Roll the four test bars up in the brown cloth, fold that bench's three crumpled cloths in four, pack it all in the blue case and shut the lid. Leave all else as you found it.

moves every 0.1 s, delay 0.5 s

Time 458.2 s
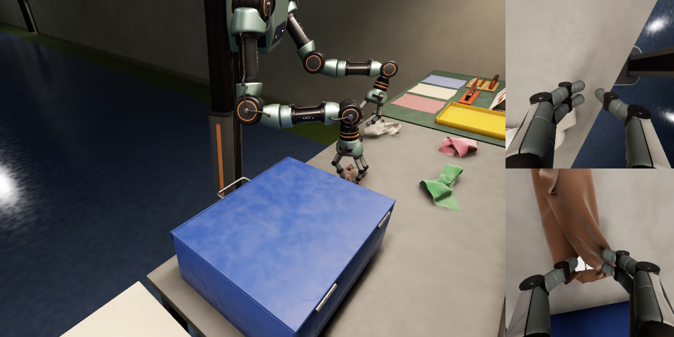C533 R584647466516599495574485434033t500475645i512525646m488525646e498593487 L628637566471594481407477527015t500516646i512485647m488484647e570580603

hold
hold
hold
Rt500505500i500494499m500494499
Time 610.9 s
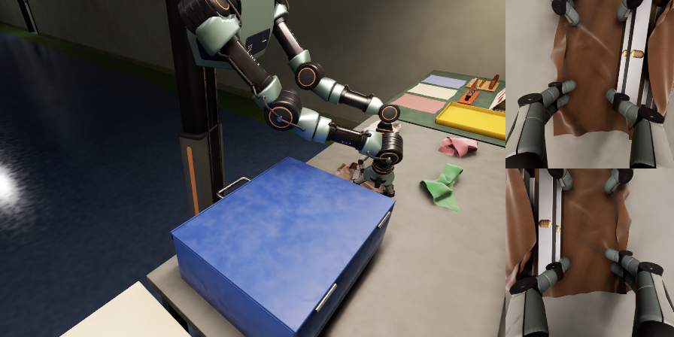C533 R601655454510593534594502466053t500464645i512530647m488539647e520579451 L612656481486594468406498535048t500532646i512472647m488462647e552578536

Rm500491500 Lm500506499
R497502501501500501500m500490499
Rm500491499
Rm500492499
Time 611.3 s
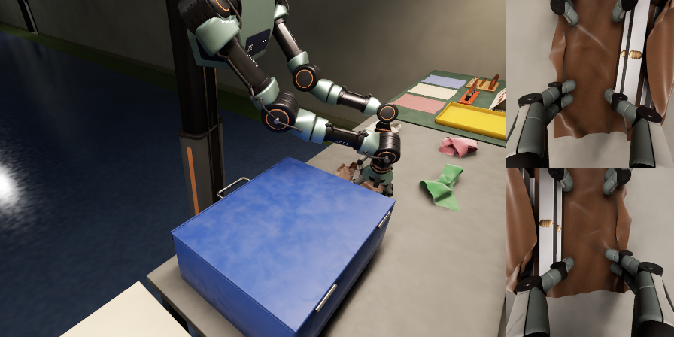C533 R600655454512593534594501466048t500468646i512530647m488538648e518580452 L611656482487594468406499535041t500529646i512472647m488470647e551579536

Rm500494499 Lm500501500
hold
Rt500499500i500502500m500499500 Lt500502499i500498500m500498500
R497501501t500490500i500510500m500510500 L497501501t500512499i500490500m500488500
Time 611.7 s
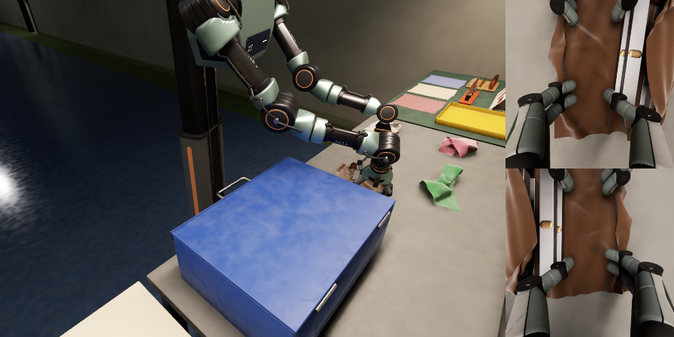C533 R601656454512593534594501466045t500469646i512530647m488531647e518580452 L611656482487594468406499535038t500529646i512472647m488474646e551579536

R496501501t500485500i500515500m500519500 Lt500520499i500485500m500480500
R496501501500500500500m500522500 L497500502500500499500t500521499m500477500
R496501501t500490500m500521500 L497500501t500516499m500479500
R496501501t500493499m500516499 L496500501t500511499m500485499
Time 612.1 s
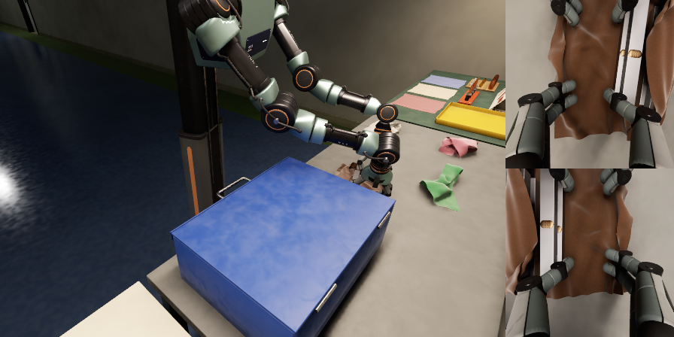C533 R600656454511593534594501466043t500468646i512530647m488527646e518580452 L611656482487594468406498535038t500529646i512472647m488474646e551579536

Rt500494499m500513499 L497500501t500506500
R497501501500500500500m500510500 L497500501t500503500m500496500
L497500501t500500501m500500501
R496500501m500506501 Lt500498501m500503501
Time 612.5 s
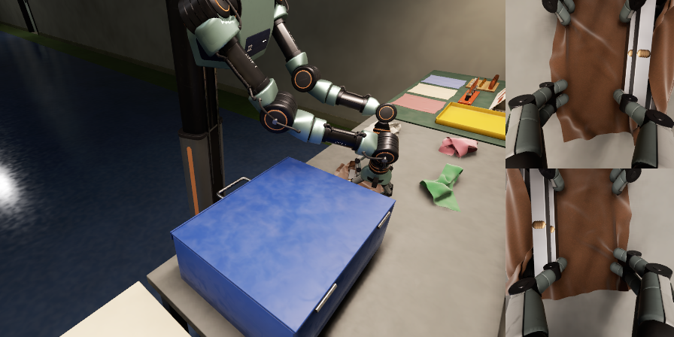C533 R599656455512593534594501466070t500456646i512544647m488542646e517581452 L610656482488594468406499535074t500548644i512458647m488455646e549580537

Rt500499500m500504501 L496500501t500498501m500506501
R496501501500500500500t500500501m500502501 L496500501500500500500t500497501m500508501
Rm500500501 L496500501t500497501m500509501
R496501501t500500501m500499500 L496500501t500497500m500509500
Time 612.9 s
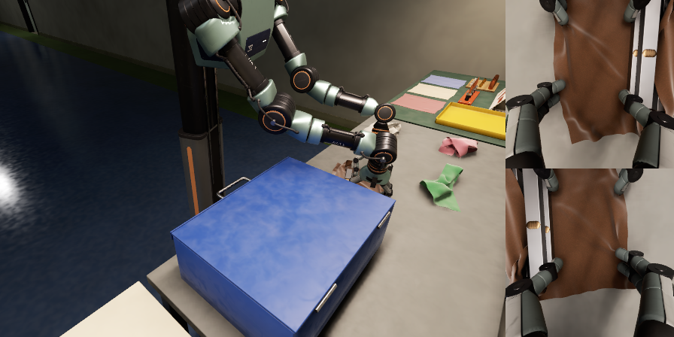C533 R599656455512593534594500466079t500451645i512545647m488550646e516582453 L610656482487594468406499535082t500551644i512457647m488447646e548581537

R496501501t500501500m500497500 L496500501500500500500m500509500
Rm500496500 Lt500498500m500508500
Rm500495501 Lm500506500
Rm500495501
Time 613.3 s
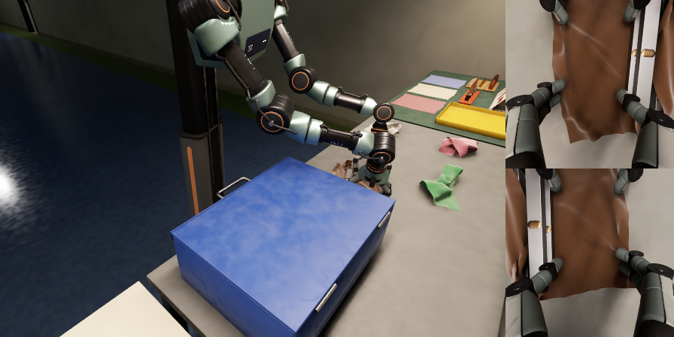C533 R598656455513593534594500466079t500452646i512545647m488552647e515583453 L609656483488594468406500535076t500547646i512457647m488451647e547582537

Rm500494501
R497501501m500494500
Rt500501500 Lm500502501
Rm500495500 Lm500501501
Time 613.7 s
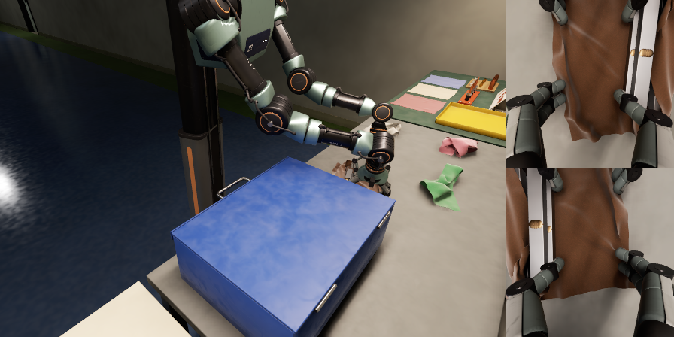C533 R598656455513593534594500466077t500453646i512545647m488550646e515583453 L608656483488594468406500535070t500544646i512457647m488458646e546583537

Rm500496500
hold
L499499500m500499500
L499496500
L500492500
L500489500m500499500
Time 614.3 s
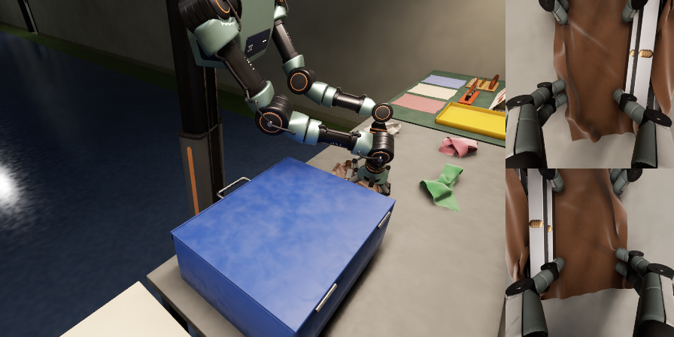C533 R598656455513593534594499466074t500454646i512545647m488545646e514583454 L608656483489594468406500535068t500544646i512457647m488459647e546583537

L500490500m500499500
L499494500
Lm500499500
Rm500498501
hold
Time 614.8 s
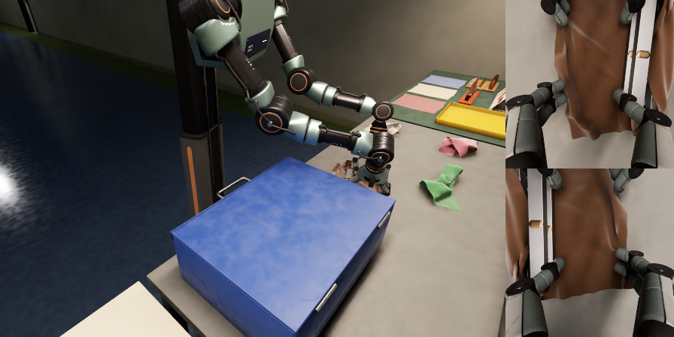C533 R598656455513593534594500466073t500454646i512545647m488544646e514583454 L609654483488594468406500535069t500544646i512457647m488458647e546583537

Rm500499501
Lt500494500i500507500m500507500
L498499501t500488500i500512500m500512500
L496499501i500512500m500512500
L495499501t500488500i500512500m500512500
L495499501t500494498i500504499m500505499
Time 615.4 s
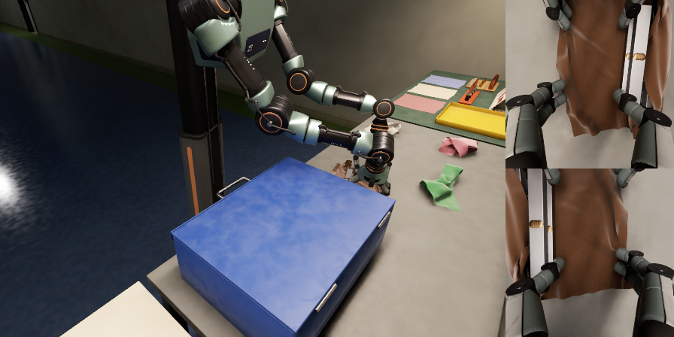C533 R598656455513593534594499466073t500454646i512545647m488544647e514583454 L609652483488594468406500535069t500544646i512457647m488458647e546583537

Rm500501500 L496499501t500498500i500502500m500502500
L496500501t500495499i500503499m500504499
L496499502t500485496i500512497m500512497
L495499502t500498500i500503500m500503500
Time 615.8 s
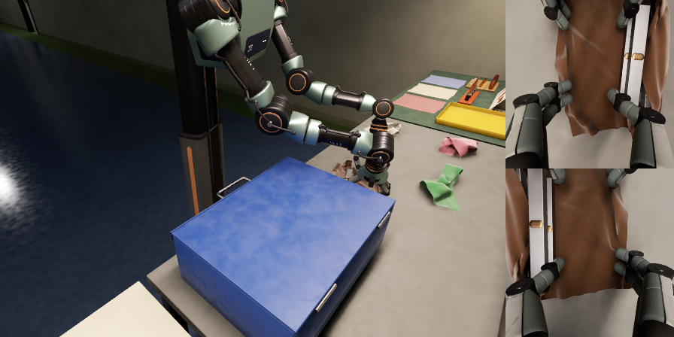C533 R598656455513593534594499466073t500454646i512545647m488544647e514583454 L607652483488594468406500535045t500532646i512469647m488470647e544584537

L495499501t500493498i500506499m500506499
L496499501t500506502i500497502m500496502
L496499501
L496500501m500496501
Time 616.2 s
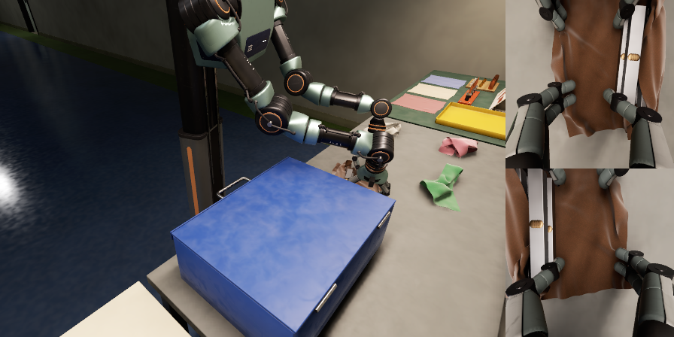C533 R598656455513593534594499466073t500454646i512545647m488544647e514583454 L606652483488594468406500535032t500524644i512475646m488476646e543584537

hold
Rm500501500
hold
hold
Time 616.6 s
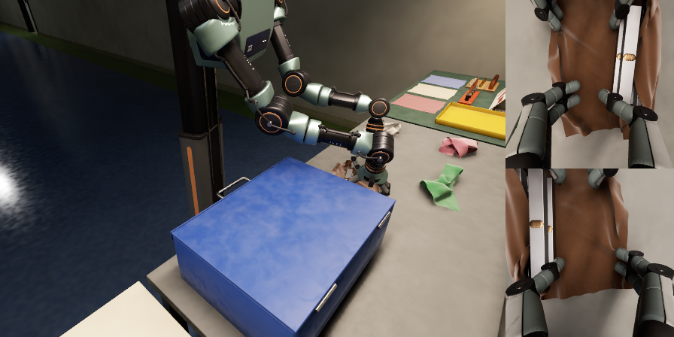C533 R598656455513593534594500466073t500454646i512545647m488545647e514583454 L605652484488594468406500535029t500523645i512477646m488477646e541585538

hold
L499503501
L499507501
L499507500
L500505500
L499503500
Rm500501501 L499503501
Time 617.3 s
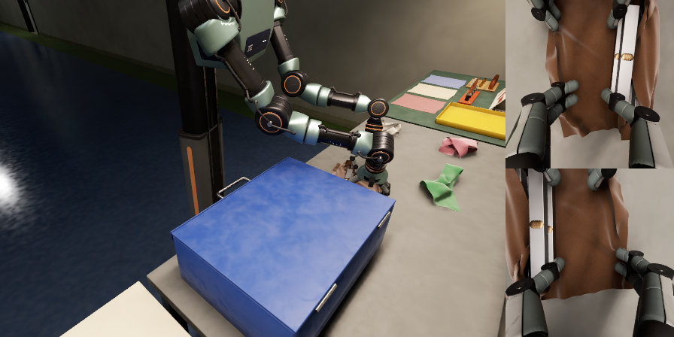C533 R598656455513593534594500466074t500454646i512545647m488545646e514583454 L604653484488594468406500535033t500525645i512476647m488475647e540586538

L499503500
L499503501
Rt500499500
Lt500501501
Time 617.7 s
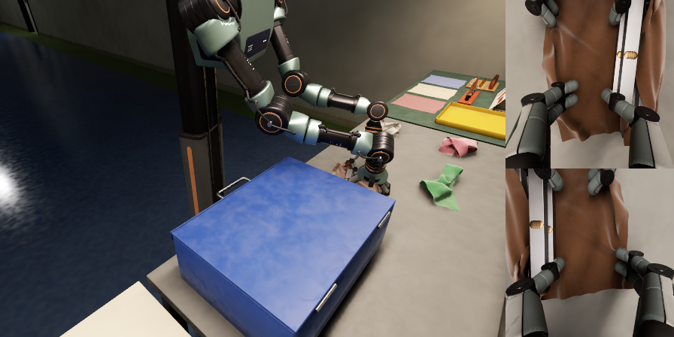C533 R598656455513593534594500466074t500454646i512545647m488545646e514583454 L604656484488594468406500535033t500525645i512476647m488475647e541585538

Lm500498501
Rt500498500m500502500
Lt500501500
hold
Lm500497502
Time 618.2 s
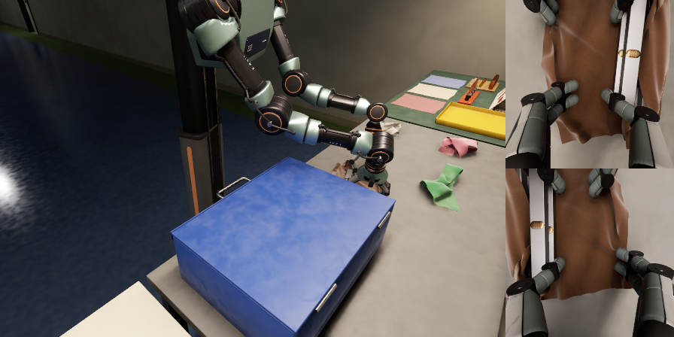C533 R598656455513593534594499466073t500455646i512545647m488545647e514583453 L604656484489594468406501535033t500526646i512476647m488476646e541585538

Lt500501500
hold
Lm500496502
L498503501
Lm500495502
hold
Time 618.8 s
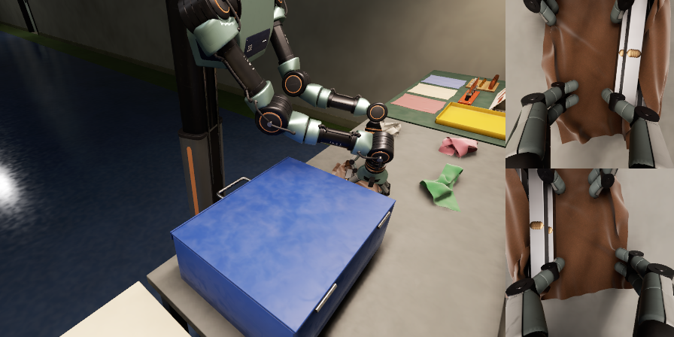C533 R597656455513593534594500466074t500454646i512545647m488545647e514583453 L604656484489594468406501535033t500526646i512476647m488476646e541585538

hold
Lm500494502
hold
Rt500498499
Lm500493502
Rm500501500 Lt500508499i500492500m500485501
L497503502t500512499i500490500m500481501
Rt500499500 L497503502499500501500t500513499m500479500
L496503502t500510500m500483500
Rt500500501 Lt500507500m500487500
L496502501
L496502501500500501500t500503501m500495501
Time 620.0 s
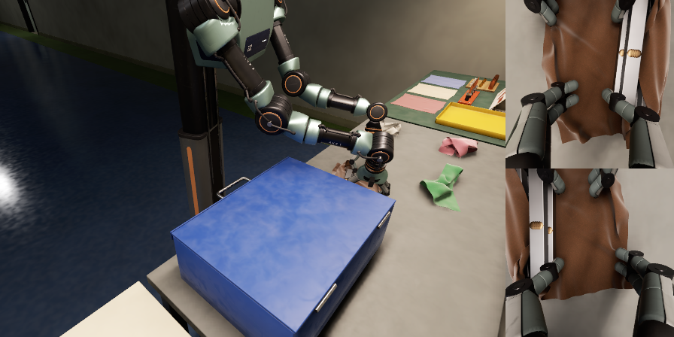C533 R597656455513593534594500466075t500453645i512545647m488545647e514583453 L604656484489594468406501535039t500529645i512472647m488474646e541585538

L496502502t500502501m500497501
Rm500501501 Lt500501501m500500502
L497502501500500501500t500500501m500502502
Lt500500501m500504501
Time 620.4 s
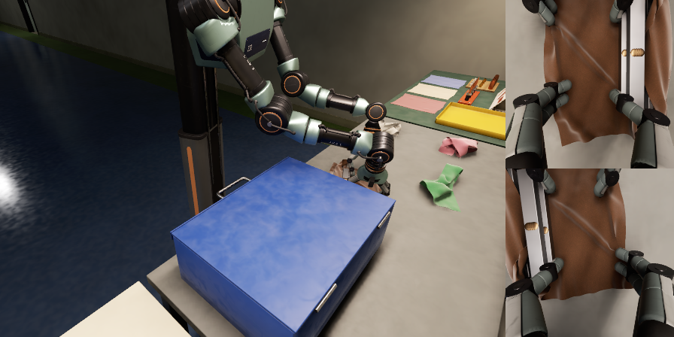C533 R597656455513593534594500466075t500453645i512545647m488545646e514583453 L604656484489594467406501535058t500538644i512466647m488459646e540586539

Rt500501500 Lt500499501m500505501
Lt500499500m500507500
Lt500499500m500508500
Lm500509500
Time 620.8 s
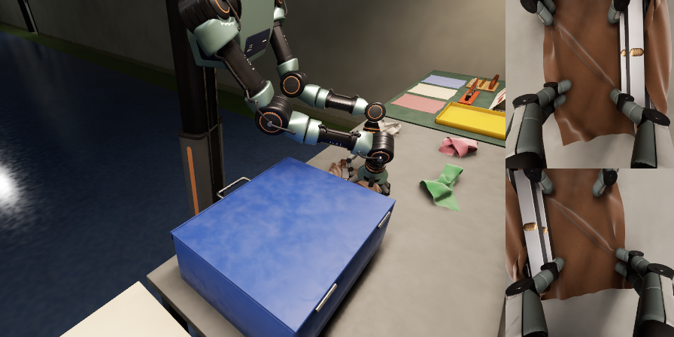C533 R598656455513593534594500466074t500453646i512545647m488545647e514583453 L603656484489594466406501535060t500538645i512466647m488457647e540586539

Lt500499500m500510500
Rt500499500 Lt500499500m500510500
Lm500510500
Rm500502500 Lt500499499m500509499
hold
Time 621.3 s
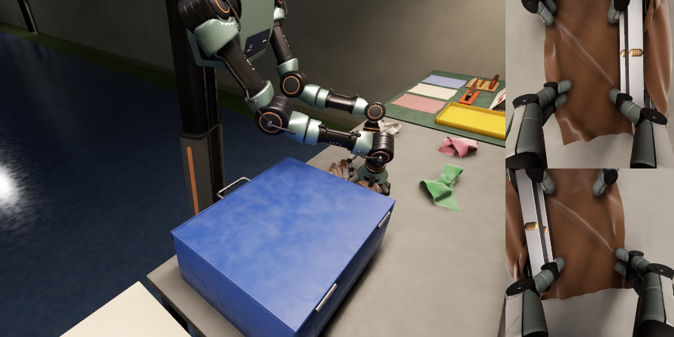C533 R598656455513593534594500466073t500454646i512545647m488545647e514583453 L603656484489593466406502534056t500536646i512466647m488460647e539586539

R499498500 L497500501
R500495500 L499496501
R501493500 L500494500t500501500m500502500
R501492500m500500499 L501492499m500497500
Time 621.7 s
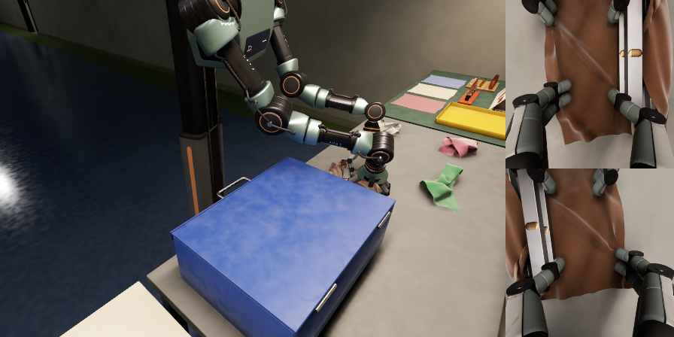C533 R598656455513593534594500466073t500455646i512545647m488545647e514583453 L603656484489593466406502535052t500535646i512466647m488466647e539586539

Rm500499500 Lm500495501
R499497500 Lt500501501
Lm500497500
hold
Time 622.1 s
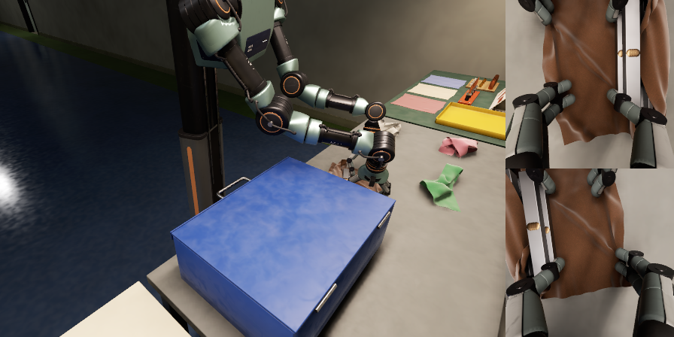C533 R598655455512593534594500466075t500454646i512545647m488546647e515583453 L603655484488593466406500535048t500534645i512466647m488471646e540586539

hold
R499497500i500499500 L500497501t500499500i500501500m500501500
R498490500t500509500i500491500m500491500 L500489501t500497500i500502500m500502500
R498482501t500512500i500488500m500488500 L500482501500500501500t500490498i500507499m500507499
R496480501500500501500t500511500i500488500m500488500 L498480503501500502500t500496499i500503500m500502500
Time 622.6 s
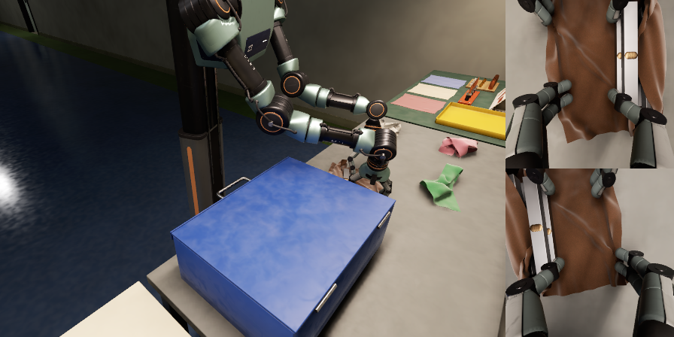C533 R598653455512593534594500466074t500454646i512545647m488545647e515583453 L603654484488593466406500535052t500535646i512466647m488467647e540586539

R493483501500500503500t500503500i500497500m500497500 L496483505502501503500t500489498i500509499m500508499
R490487500500499505500t500514497i500489498m500489498 L495487507503501504500t500503501i500499501m500499501
R489490500501499506500t500504499i500497499m500497499 L494489509503501505500i500499500
R487492500501499507500t500514497i500489498m500489498 L493491512504501506500
R485493500501499507500t500497501i500502501m500501501 L492493513504502506500m500498500
